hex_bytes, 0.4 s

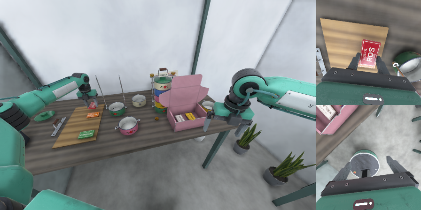R 257 340 281, 0 100 0, 97 0 -23, 110. L -486 470 627, -1 100 0, 98 1 19, 49. Base. Camera 537, 0 60 80, 100 0 0

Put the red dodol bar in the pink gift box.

8008008008008008000003F295A726800800800963800800800
